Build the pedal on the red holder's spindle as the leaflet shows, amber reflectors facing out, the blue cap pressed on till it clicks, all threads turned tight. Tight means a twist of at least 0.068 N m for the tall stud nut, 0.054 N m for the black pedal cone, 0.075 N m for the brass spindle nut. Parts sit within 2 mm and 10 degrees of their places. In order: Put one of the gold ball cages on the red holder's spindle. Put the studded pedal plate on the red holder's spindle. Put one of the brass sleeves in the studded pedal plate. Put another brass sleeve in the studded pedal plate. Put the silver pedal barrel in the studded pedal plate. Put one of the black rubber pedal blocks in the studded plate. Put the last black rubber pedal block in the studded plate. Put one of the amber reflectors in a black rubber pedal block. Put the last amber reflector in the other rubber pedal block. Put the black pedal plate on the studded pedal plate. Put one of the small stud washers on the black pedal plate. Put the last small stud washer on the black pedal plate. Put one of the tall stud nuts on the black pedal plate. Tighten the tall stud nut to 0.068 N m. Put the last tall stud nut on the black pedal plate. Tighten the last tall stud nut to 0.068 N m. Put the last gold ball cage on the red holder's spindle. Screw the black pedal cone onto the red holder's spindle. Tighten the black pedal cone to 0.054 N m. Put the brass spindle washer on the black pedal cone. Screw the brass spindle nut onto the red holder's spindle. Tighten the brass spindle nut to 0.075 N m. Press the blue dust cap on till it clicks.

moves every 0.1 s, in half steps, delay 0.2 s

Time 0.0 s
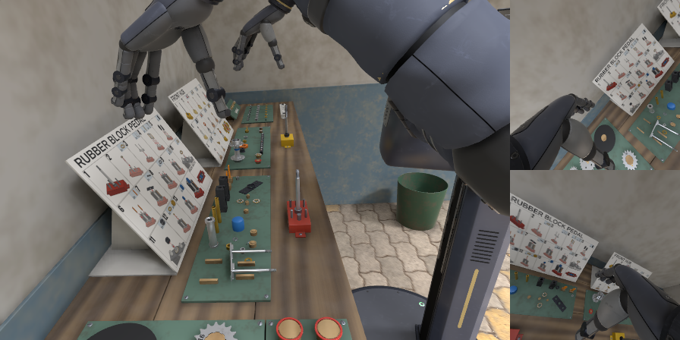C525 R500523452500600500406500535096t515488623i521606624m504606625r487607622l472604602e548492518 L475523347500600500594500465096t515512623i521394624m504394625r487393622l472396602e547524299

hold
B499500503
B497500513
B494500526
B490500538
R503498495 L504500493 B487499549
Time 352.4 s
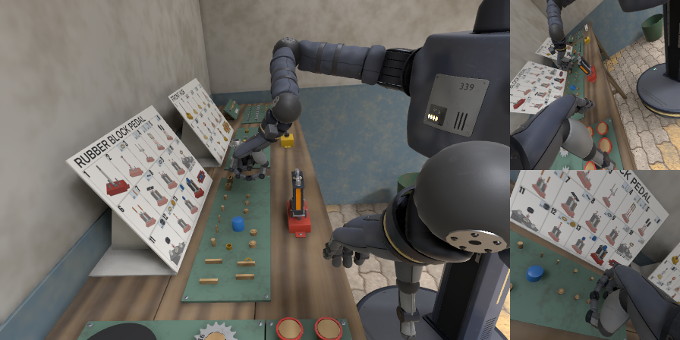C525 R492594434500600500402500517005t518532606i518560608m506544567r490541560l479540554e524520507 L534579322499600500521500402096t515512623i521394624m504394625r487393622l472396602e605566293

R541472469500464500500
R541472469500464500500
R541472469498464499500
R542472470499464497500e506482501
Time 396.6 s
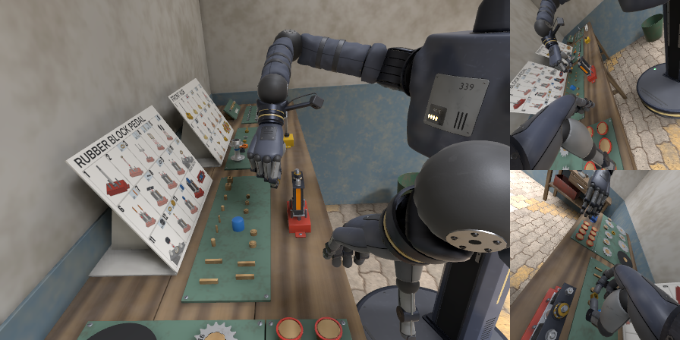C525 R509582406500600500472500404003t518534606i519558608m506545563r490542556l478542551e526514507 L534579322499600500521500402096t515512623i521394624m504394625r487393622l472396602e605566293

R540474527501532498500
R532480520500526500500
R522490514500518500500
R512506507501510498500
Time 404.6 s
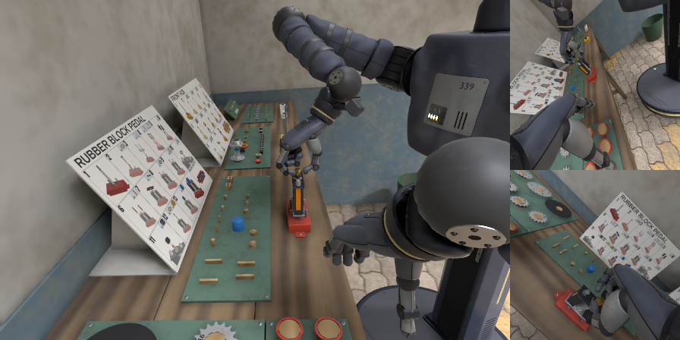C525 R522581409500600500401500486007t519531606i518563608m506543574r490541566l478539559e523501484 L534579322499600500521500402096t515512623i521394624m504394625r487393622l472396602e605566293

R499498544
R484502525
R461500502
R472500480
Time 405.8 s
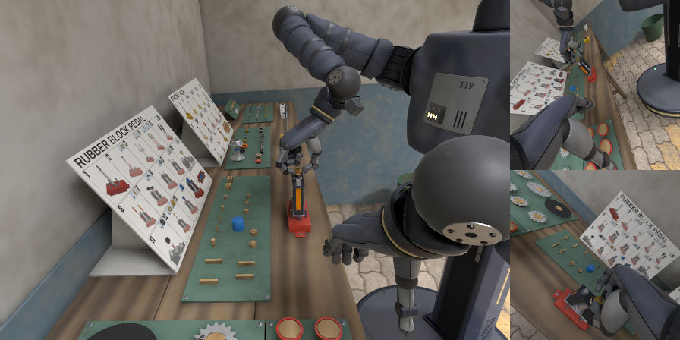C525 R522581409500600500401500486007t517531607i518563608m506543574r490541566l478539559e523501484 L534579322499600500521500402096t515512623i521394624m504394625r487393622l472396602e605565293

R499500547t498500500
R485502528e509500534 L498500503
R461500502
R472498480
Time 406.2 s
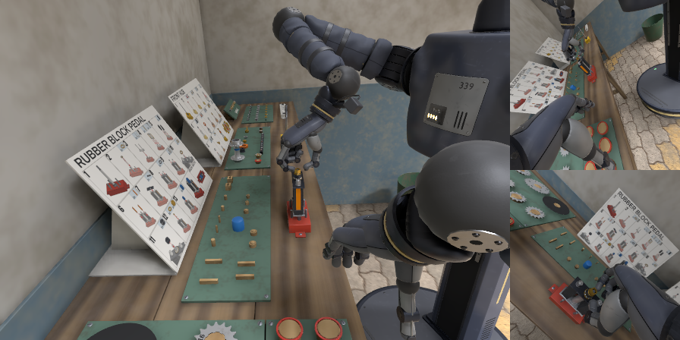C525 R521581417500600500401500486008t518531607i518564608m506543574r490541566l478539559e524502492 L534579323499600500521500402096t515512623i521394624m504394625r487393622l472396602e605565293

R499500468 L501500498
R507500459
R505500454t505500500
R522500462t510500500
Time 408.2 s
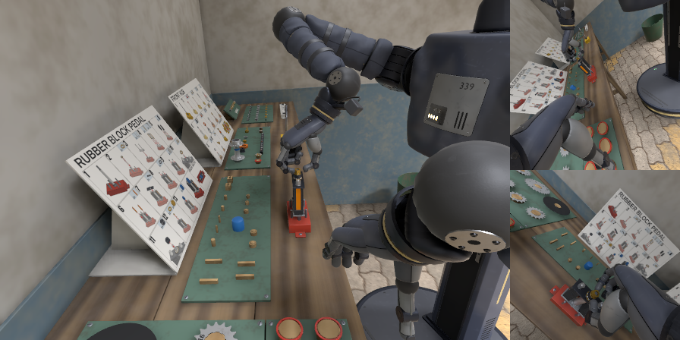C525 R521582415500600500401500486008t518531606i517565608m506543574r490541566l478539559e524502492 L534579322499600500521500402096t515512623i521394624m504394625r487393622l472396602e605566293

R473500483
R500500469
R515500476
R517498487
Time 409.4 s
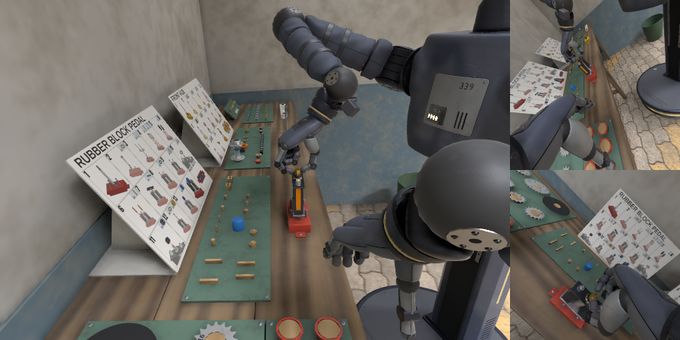C525 R519582414500600500401500486007t518531606i518563608m506543574r490541566l478539559e524502489 L534579323499600500521500402096t515512623i521394624m504394625r487393622l472396602e605566293

R498500503500410500500
R499498502500410500500
R501498498498416499500e524510560
R501500498498424499500e523490535
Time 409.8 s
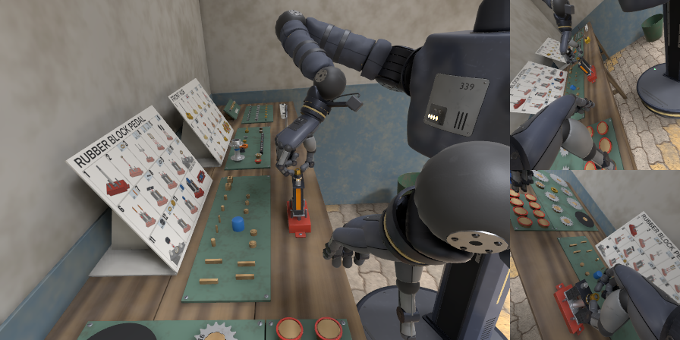C525 R519582413500600501416501446007t518531607i518563608m506543574r490541566l478539559e527504501 L534579323499600500521500402096t515512623i521394624m504394625r487393622l472396602e605566293

R499498497498432499500t500503500
R498496499497438501500t500505498i501495498m500500499r500500499l500501499
R498498499497440501500t500502500i501497500m500500501r500499500l501500500e495536516
R498500499498460499500t500504498i501496498m500500499e489554517
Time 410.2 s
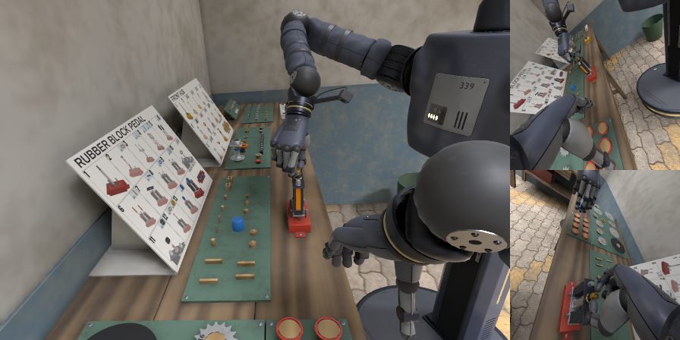C525 R519582413501600501460501409007t518531606i518563608m506543574r490541566l478539559e531504510 L534579322499600500521500402096t515512623i521394624m504394625r487393622l472396602e605566293

R498500499500506500500t501511494i502491495m500500497r500500498l501500498e494534513
R500502500502546501500t502517490i503486491r500500497e497516505
R502500501500562500500t501515492i502487492m500500497e493526503
R502500501500574500500t501516492i503485492m500500497r500500497l501500497e483548494
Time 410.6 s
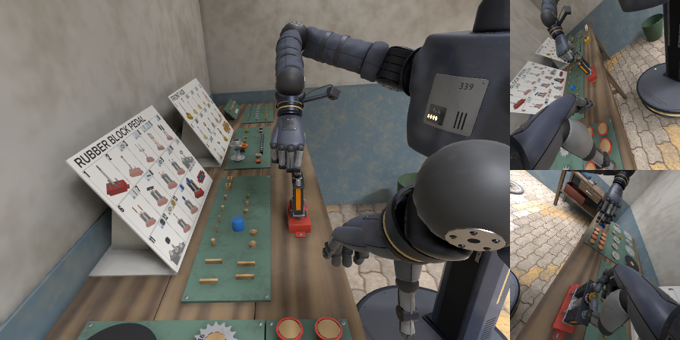C525 R519581413500600500481500402003t518534606i519559607m506543573r490540565l479539559e530511513 L534579323499600500521500402096t515512623i521394624m504394625r487393622l472396602e605566293

R502500501500582500500t501516491m500500497r500500497e474546477
R503500499500590500500t501515492i502486492m500500497
R503502499500600500500t501514492i502487492m500500497r500500497l500500498
R501502498502604501500t501513493i502488493m500500497l500500498e461484396
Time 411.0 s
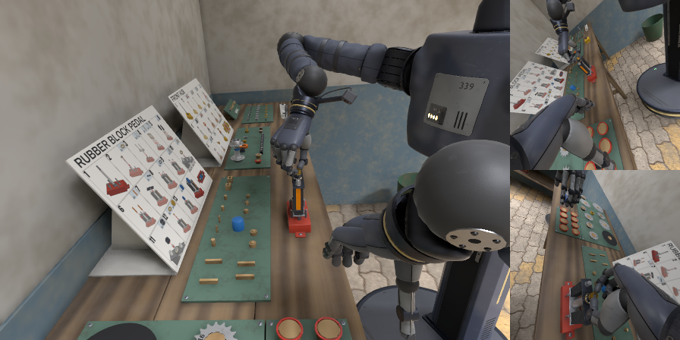C525 R519581414501600500428501431002t518535606i519559607m506543568r490540561l479539555e525519508 L534579323499600500521500402096t515512623i521394624m504394625r487393622l472396602e605566293

R501502498502604501500t501512494i501489494m500500497r500501497e470472382
R501500498502604501500t502511494i498490494l500501498
R501502498502604501500m500501498e492464384
R501502498502604501500t501510495r500501499e511430389
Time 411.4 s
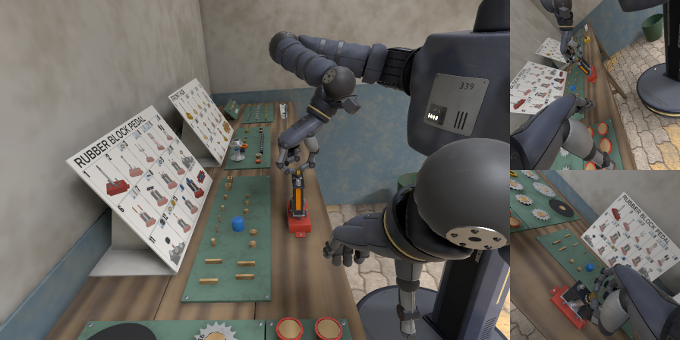C525 R520581414501600499400501500002t518535606i519559608m506544565r490540558l479539553e519515486 L534579323499600500521500402096t515512623i521394624m504394625r487393622l472396602e605566293

R501500498503604499500t501508496i502491495m500501499e523424399
R500500500503552499500t500504498i501496498e522444446
R497500501502468501500t499500500i499500500m500499501r500499500
R496500502500414500500t500498500i500501500e507484556
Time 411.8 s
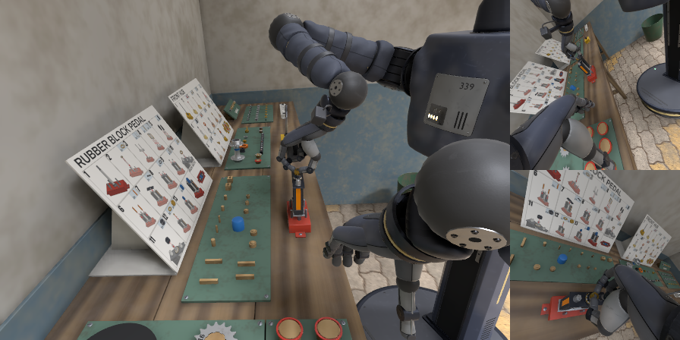C525 R520582413500600500425501567002t519535606i518559608m506545563r490541557l479540551e522502468 L534579322499600500521500402096t515512623i521394624m504394625r487393622l472396602e605566293

R498500503500398500500t500497501i500503500
R499500502500396500500e510500598
R497500501500396500500
R497500501500396500500t500499499e519518613
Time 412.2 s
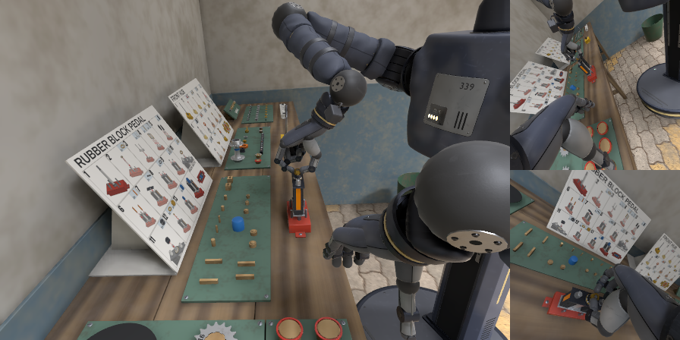C525 R520582413500600500401500512005t519533606i518561608m506544564r490540557l479540551e523500483 L534579323499600500521500402096t515512623i521394624m504394625r487393622l472396602e605566293

R497500501498396499500t499500499
R500498500498404499500e528520591
R500500500497416501500m500500503r500500503l500500502e528504557
R499500497498424499500t499502500i500498500m500500510r500500508l500499508
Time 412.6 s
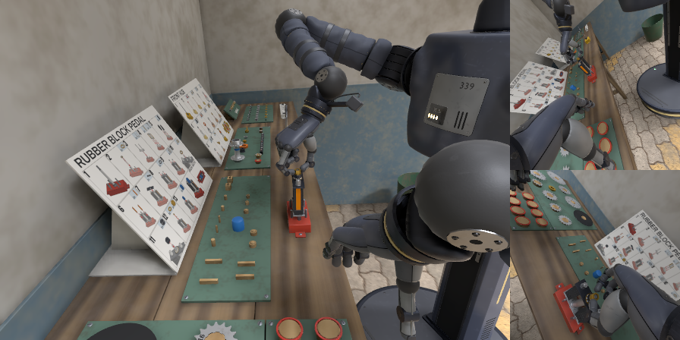C525 R519582413501600501421501439006t518532606i518562608m506544564r490540557l479540551e528504505 L534579323499600500521500402096t515512623i521394624m504394625r487393622l472396602e605566293

R498498496498432499500t500501500i500499500r500500508e514488518
R497498498498440499500t501507497i501494497m500500505r499500504l500500504e505508515
R498498499497442501500t501513494i502488494m500501498r499501498l500501498e493546522
R498500499497456501500t502519490i503484490m500500497r500500497l501501497e489556521
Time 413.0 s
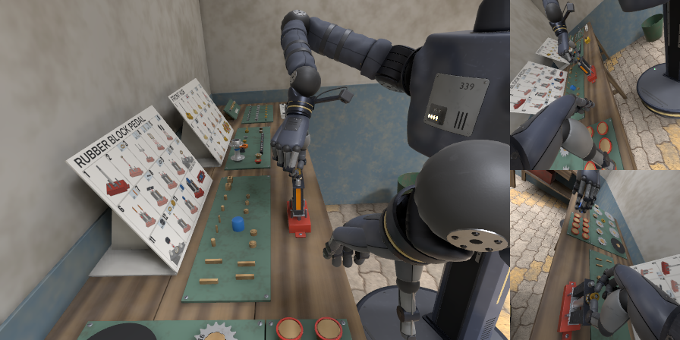C525 R519582413500600501459501409005t518532606i518561608m506543572r491540564l479539558e531503509 L534579322499600500521500402096t515512623i521394624m504394625r487393622l472396602e605566293

R497500501500502500500t501517491i502487492m500500497r500500497e496522510
R499502502503544499500t501517491i503486492m500500497r500500497l501501498e499508502
R502502501501562498500t500516491m500500497l500500498e494522501
R500502500500572500500t501514492i499487493m500500497r500500497l500500498e485530493
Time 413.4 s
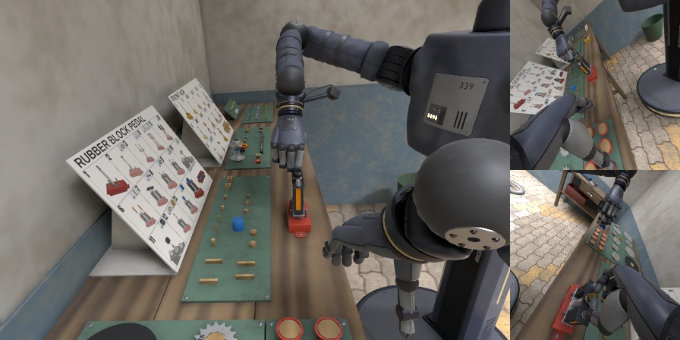C525 R519581413500600500482500402001t519535606i520559607m506543570r490540562l479540556e530510513 L534579323499600500521500402096t515512623i521394624m504394625r487393622l472396602e605566293

R496502502500580500500t502513493i503488493m500500497r500501497l500500498
R496502502500588500500t501511494i502489494m500500497l500501498
R499502502502596501500t501510494i501490494m500500497r500501498l500501498
R500502500502602501500t500509495i500492495m500501498r500501498e466478396
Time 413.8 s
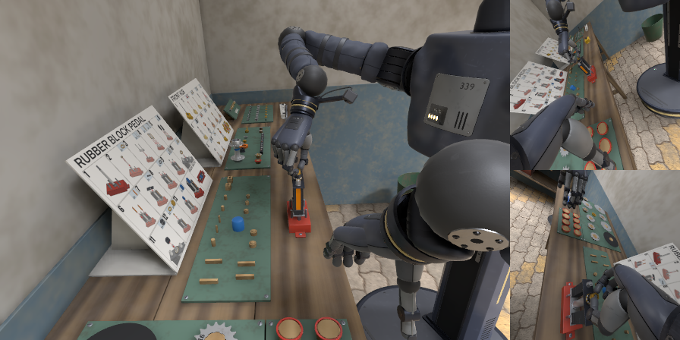C525 R519581413501600500430501429001t519535606i520559607m507544566r490541558l478541553e526514508 L534579323499600500521500402096t515512623i521394624m504394625r487393622l472396602e605566293

R499502502502604501500t500509495m500501498l500501499
R499502502502604501500t500508496i501493496m500501499r500501499e477486389
R502502501502604501500r499501499
R502502501502604501500e497478399
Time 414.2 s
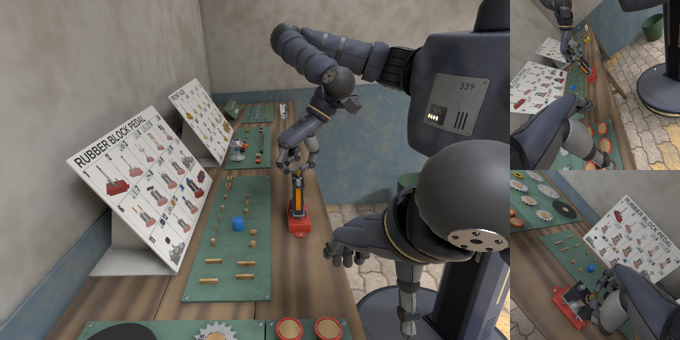C525 R519581413501600500400501497002t518535606i519559607m507545563r490542556l478542551e520510486 L534579322499600500521500402096t515512623i521394624m504394625r487393622l472396602e605566293

R502502501501602498500e517448402
R502502501502564501500t501505498i501496498e524438435
R499500502502484501500t500501500i500499500r501500500
R499500502501422498500t500498500i500501500e508480552
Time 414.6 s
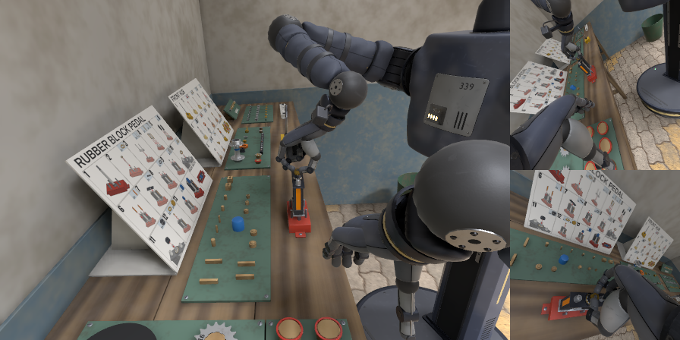C525 R520581413500600500424500565002t518535606i518559607m507545563r489543556l478542551e522502467 L534579322499600500521500402096t515512623i521394624m504394625r487393622l472396602e605566293

R498502503499398497500t500497500i500503500
R498502503500396500500e507500594
R497500501500396500500 L500500500
R498498499500396500500e519514613
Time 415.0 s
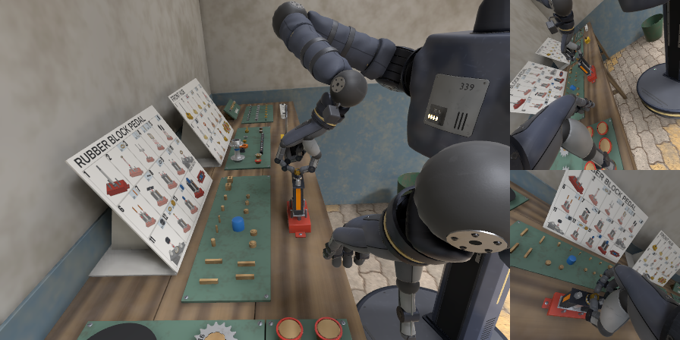C525 R519582414501600500401501516006t518532606i518561607m507545563r490543556l478542551e523500482 L534579323499600500521500402096t515512623i521394624m504394625r487393622l472396602e605566293

R498500499498396499500
R498498499497402501500e528520595
R498500499497412501500m500499504r500498502l500499501e527506566
R499500497498422499500t499500501i499500501m500499510r500498506l501498505e523490538
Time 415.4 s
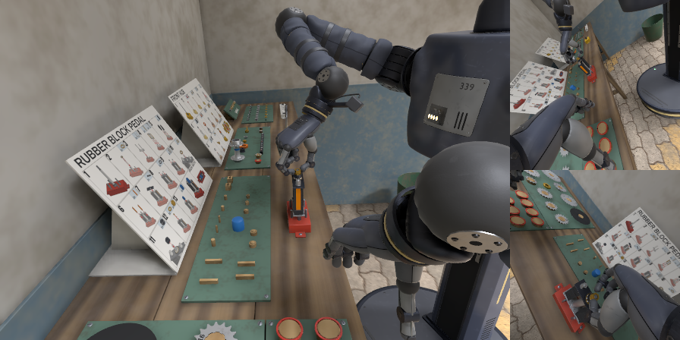C525 R519582413501600501413501450007t518532606i518562607m507545563r491543556l478542551e527503499 L534579322499600500521500402096t515512623i521394624m504394625r487393622l472396602e605566293

R499498497498430499500t499501500m500499511r499498510l501497508
R497496498498438499500t500506498i501495498m500500506r499500507l501498506e507506519
R497498498497442501500t501513494i502488494m500500499r500501501l500500501e494538520
R498498499497450501500t502519490i503484490r500500497l501500497e488558523
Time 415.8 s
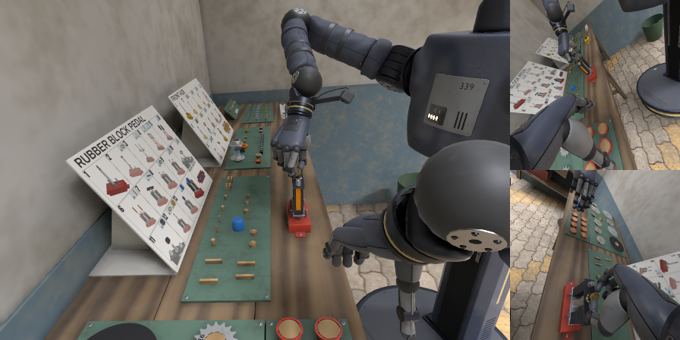C525 R519582413500600501457501410006t518532606i518562608m507543571r490540561l479540556e531502509 L534579322499600500521500402096t515512623i521394624m504394625r487393622l472396602e605566293

R497500501500492500500i503487492m500500497r500500497
R500500500501536498500i502486492m500500497r500500497l501501498e500506504
R503502499502556501500m500500497r500500497l500500498e495520504
R500502500500568500500t501516491m500500497l500500498e486542503
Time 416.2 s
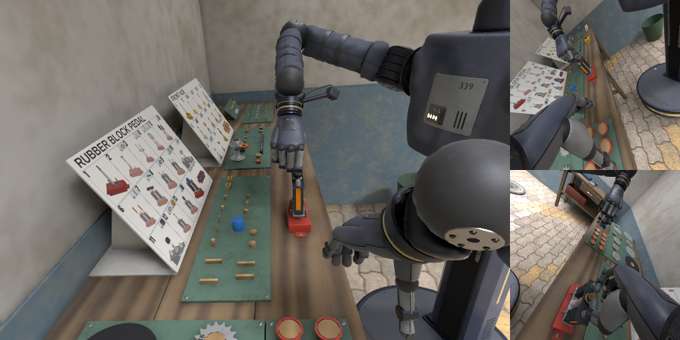C525 R519582413500600500484500401001t519535606i520559606m507543570r490540562l479539556e530509512 L534579323499600500521500402096t515512623i521394624m504394625r487393622l472396602e605566293

R500502500500578500500t501514492i500488493m500500497r500501497l500500498e476550485
R500502500500588500500t501512493i499489494m500500497l500501498
R500502500500598500500t501511494i499490495m500500497r500501498l500501498
R500502500502602501500t501510495i500491495m500501498r500501498
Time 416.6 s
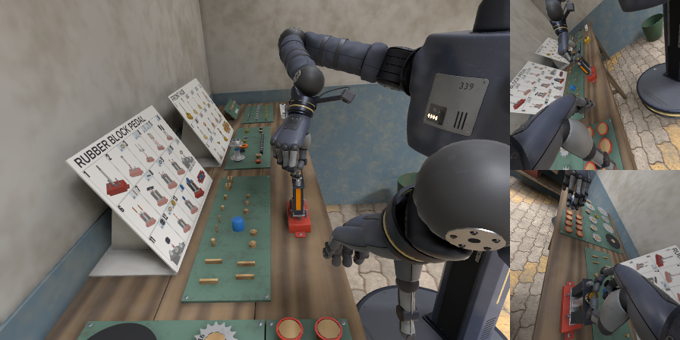C525 R519581413501600500439501420001t518536606i522559607m507544567r490540559l479540553e528516512 L534579323499600500521500402096t515512623i521394624m504394625r487393622l472396602e605566293

R500502500502604501500t501509495m500501498l500501499e466482389
R499502502502606501500t501508495i500492495r499501499e475474385
R499502502502606501500i501493496m500501499r499501499e485480389
R502502501502604501500t501508496e501462390
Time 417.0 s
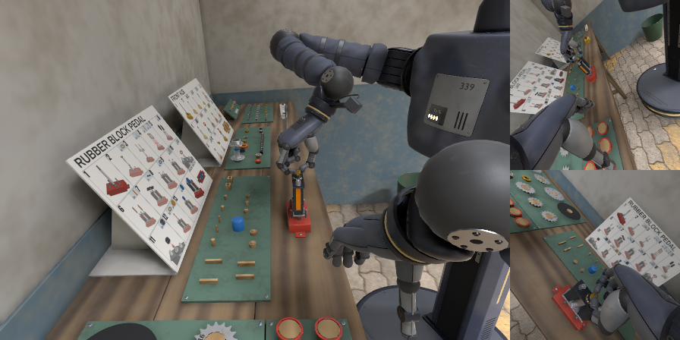C525 R520582413501600499400501492002t518535606i519559607m507544563r490542556l478541551e519513488 L534579322499600500521500402096t515512623i521394624m504394625r487393622l472396602e605566293

R502500501502604501500e518434396
R502500501502578501500t501505498i501495498e525436422
R500500500502500501500t500501500i500499500
R497500501500430500500t500499500i500501500e507480542
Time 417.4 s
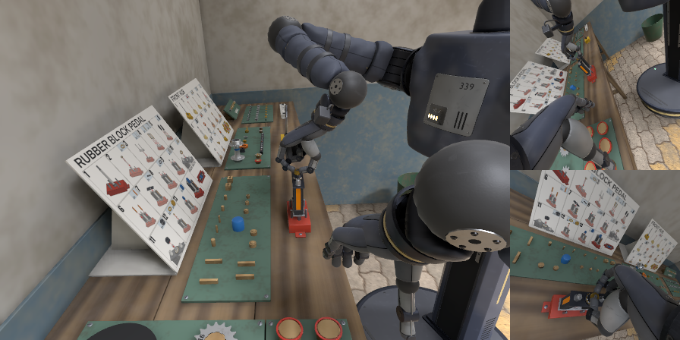C525 R520582413500600499423501563002t518535606i519559607m507545563r490543556l478542551e522502468 L534579322499600500521500402096t515512623i521394624m504394625r487393622l472396602e605566293

R496500502500400500500t500497501i500502500
R498500503500396500500
R499500502500396500500e511508606
R497500501500396500500t499499499
